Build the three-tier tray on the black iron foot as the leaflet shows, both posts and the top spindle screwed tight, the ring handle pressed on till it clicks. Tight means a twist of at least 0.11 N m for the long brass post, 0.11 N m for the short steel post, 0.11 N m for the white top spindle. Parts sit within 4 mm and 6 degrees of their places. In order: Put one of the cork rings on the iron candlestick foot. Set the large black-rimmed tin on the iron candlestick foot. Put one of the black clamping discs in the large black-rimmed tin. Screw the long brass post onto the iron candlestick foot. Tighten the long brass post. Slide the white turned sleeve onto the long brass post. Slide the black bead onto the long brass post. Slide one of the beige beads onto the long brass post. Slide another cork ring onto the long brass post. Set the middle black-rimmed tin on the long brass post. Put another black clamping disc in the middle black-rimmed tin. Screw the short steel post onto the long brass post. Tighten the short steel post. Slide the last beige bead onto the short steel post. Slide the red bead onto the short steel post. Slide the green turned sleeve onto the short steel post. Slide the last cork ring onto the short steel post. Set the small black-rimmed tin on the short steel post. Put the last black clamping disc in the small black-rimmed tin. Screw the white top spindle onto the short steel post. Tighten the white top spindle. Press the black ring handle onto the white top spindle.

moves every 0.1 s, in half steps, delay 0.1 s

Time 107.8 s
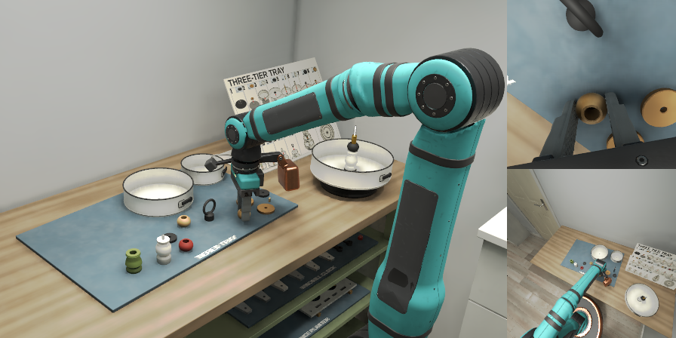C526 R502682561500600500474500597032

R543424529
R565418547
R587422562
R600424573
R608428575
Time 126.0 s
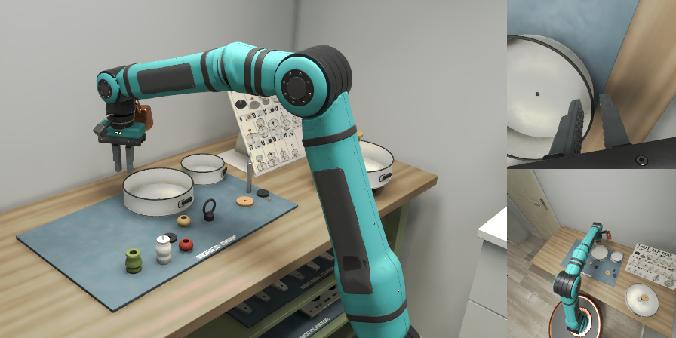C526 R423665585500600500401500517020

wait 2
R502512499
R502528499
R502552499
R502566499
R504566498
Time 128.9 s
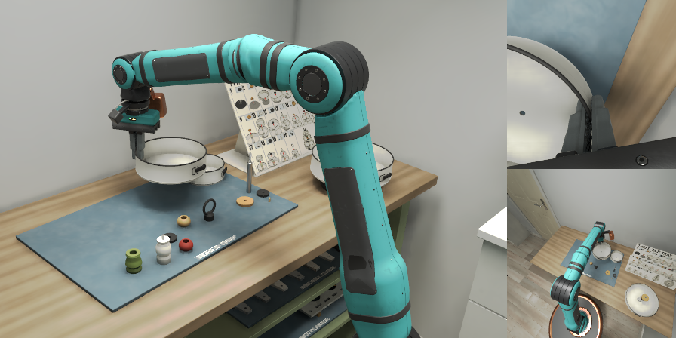C526 R433655588500600500402500518004

R627416535502504499500
R632424537501504497500
R638438538
R643452540
R647462542501504497500
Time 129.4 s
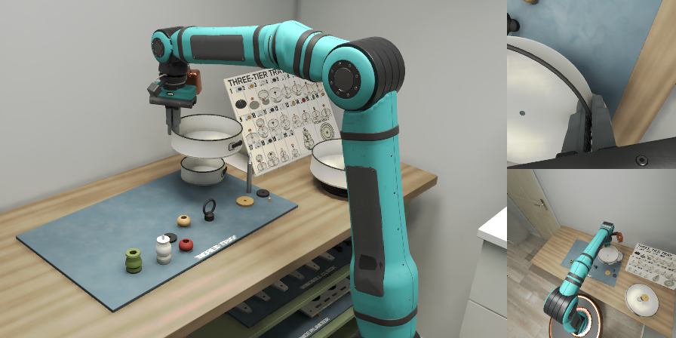C526 R457641595499600500402499520004

R649466541
R649468543501504497500
R649468543
R649470543499504498500
R649468543
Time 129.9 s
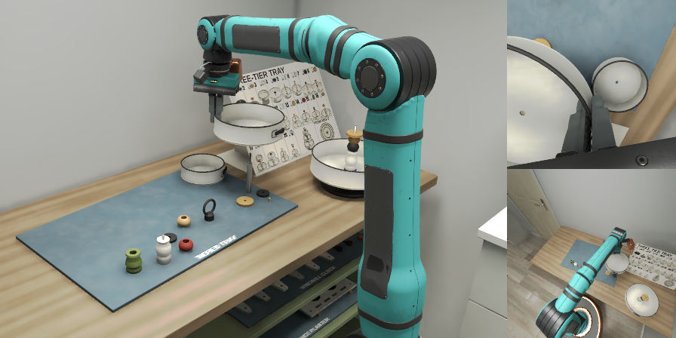C526 R484635603499600500402499521004

R649470543501504497500
R651470542501504497500
R651470542
R651470542501504497500
R649474543
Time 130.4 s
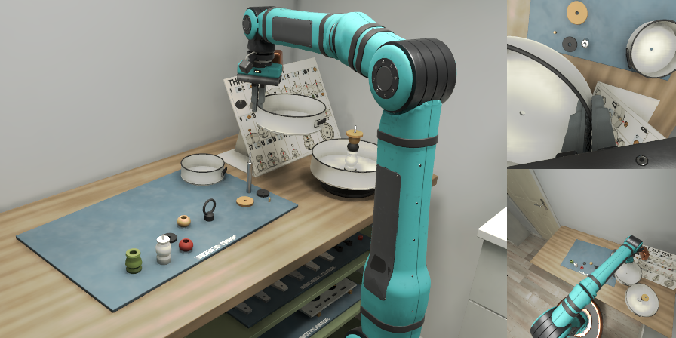C526 R512629611499600500403499524004

R649478543501504497500
R649484543
R649492541
R635504537501502497500
R616516532501504497500
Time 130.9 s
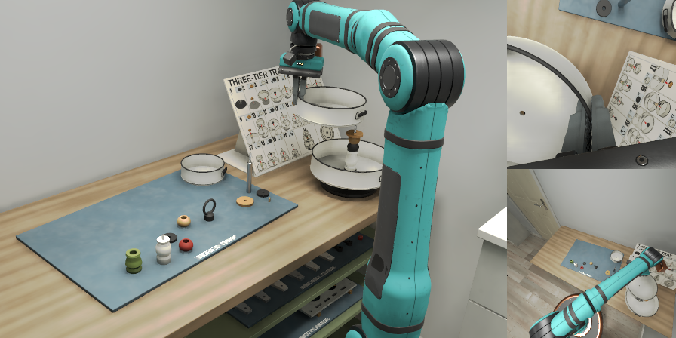C526 R539626619499600500403499525004

R587524525
R560528517
R534520508
hold
R506502499499500498500
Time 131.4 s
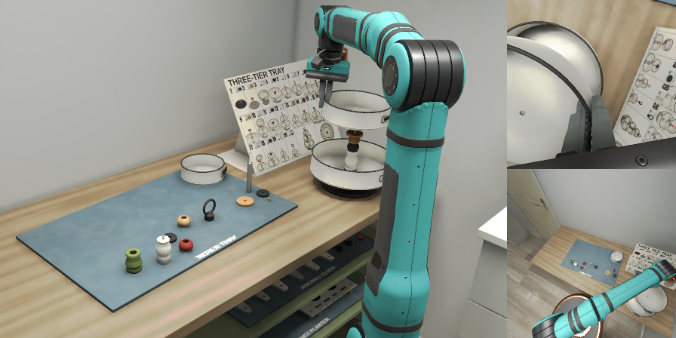C526 R556630624499600500404499527004

hold
hold
R502496499499500498500
R501498497
R501502497
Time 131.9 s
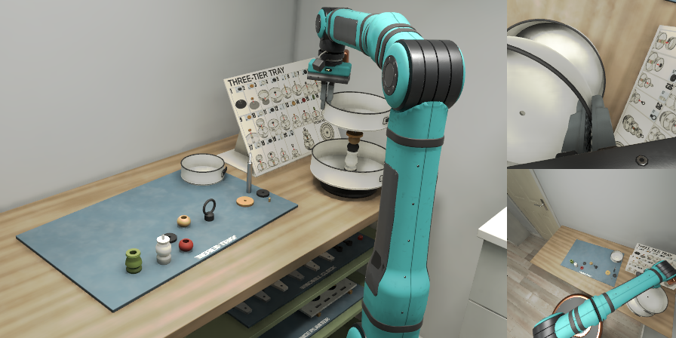C526 R556631624499600500404500527004

R500510496
R500516496
R500516496
R501512497
hold
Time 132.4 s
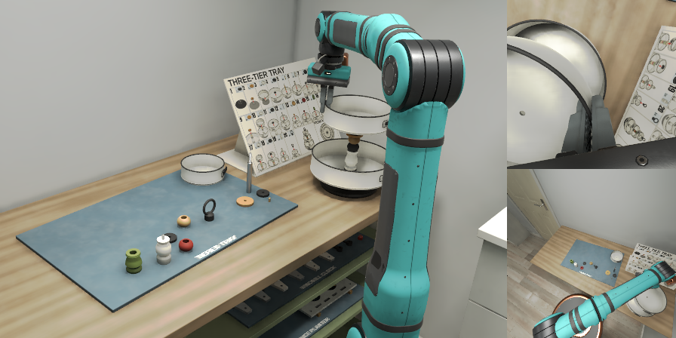C526 R556633623500600500404500527004

hold
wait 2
R501502497
R501510497
R501518497
R501524497
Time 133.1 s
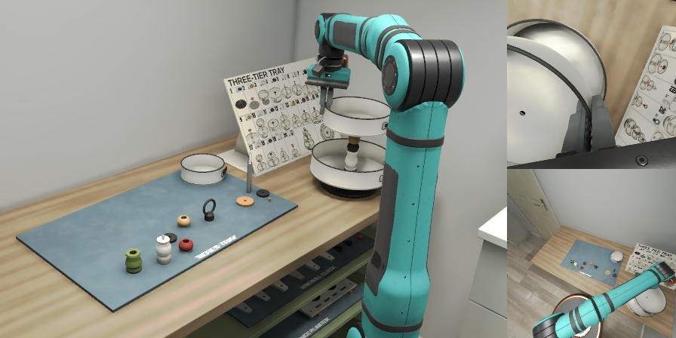C526 R556635623500600500404500527004

R501526497
R501522497
R502514499
hold
hold
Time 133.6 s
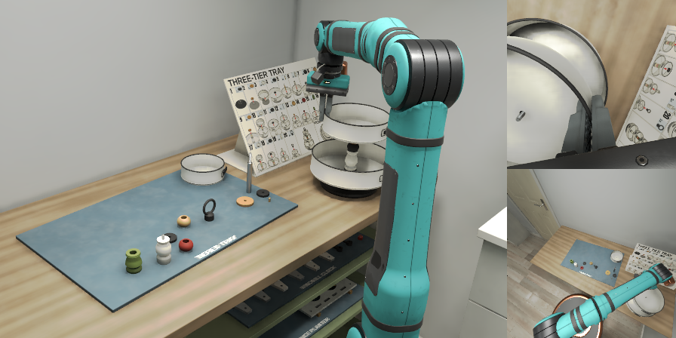C526 R556640623500600500404500527004

hold
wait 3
R498496496
hold
hold
hold
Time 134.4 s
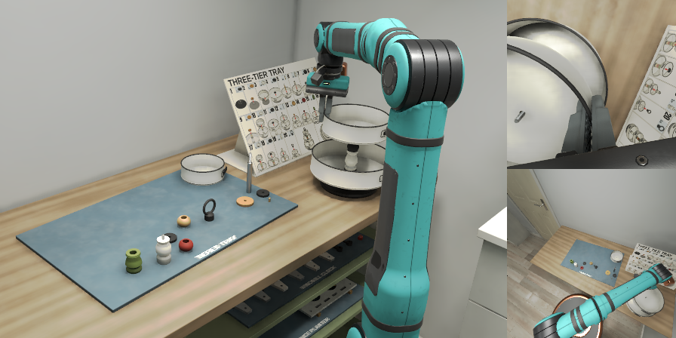C526 R556640623500600500404500527004

hold
R501498497500500500516
hold
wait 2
R502488499
R501468497
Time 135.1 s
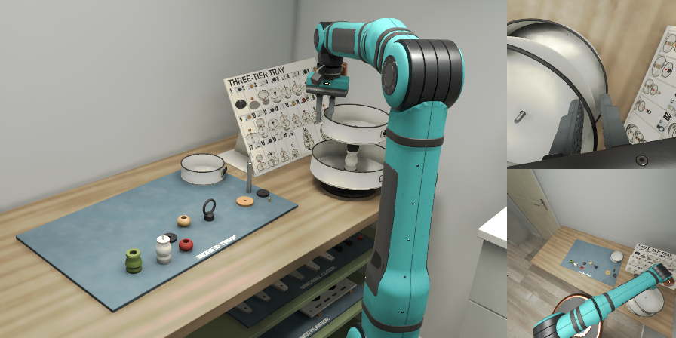C526 R556640623500600500404500527020

R498440496
R493414492500498500500
R479408479500496500500
R460418460500490500500
R435448436500486500500
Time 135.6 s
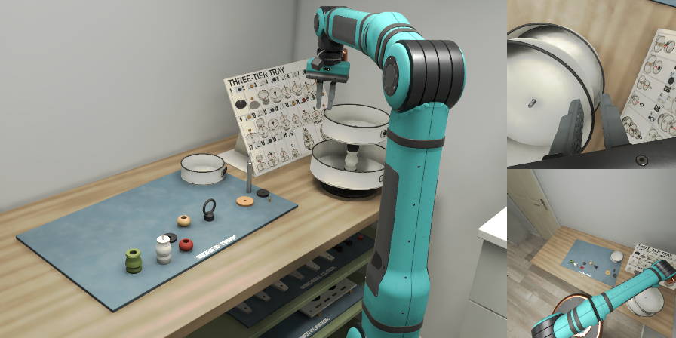C526 R555628622500600500403500526020

R412480416500482500500
R398512403500478500500
R392532395500478500500
R391546394500476500500
R390552392500476500500
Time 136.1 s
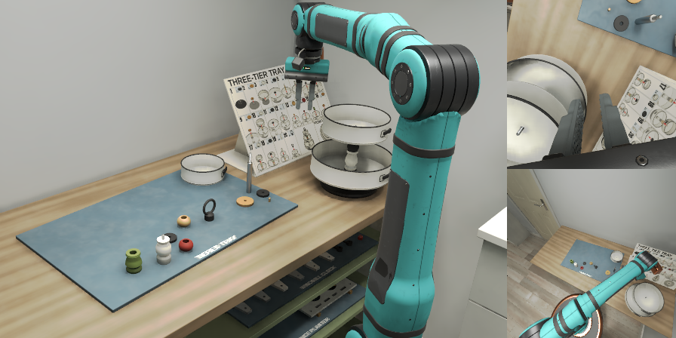C526 R538627607500600500401500514020

R388554393499476503527
R388554393499476503500
R388554393499478503500
R390554392499476503500
R390556392498476501500
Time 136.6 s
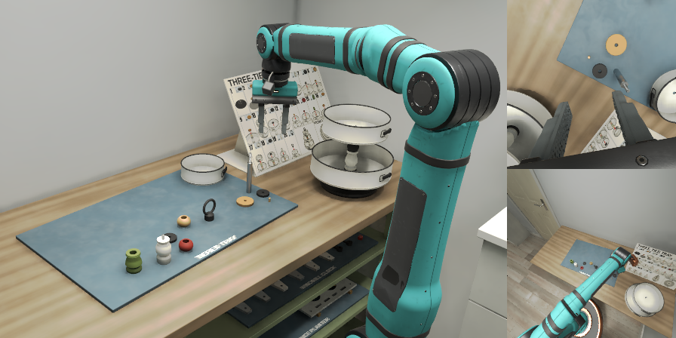C526 R517637587500600500400500498047

R391556394498476501500
R388556393500476500500
R388554393501478502500
R388556393499478503500
R389554395499478503500
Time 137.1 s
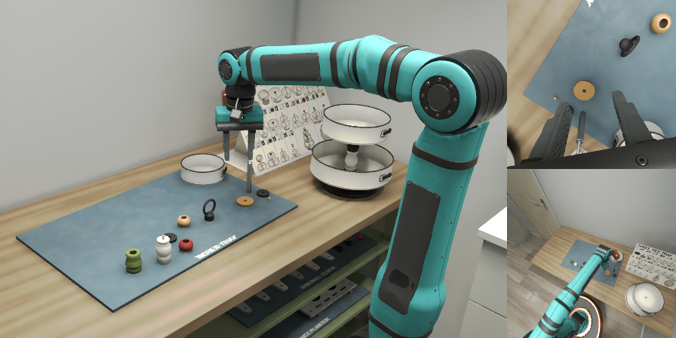C526 R495648568501600501401501483047

R391556394498476501500
R388554393499476503500
R391560394498476501500
R393568397499478503500
R404574405498480501500
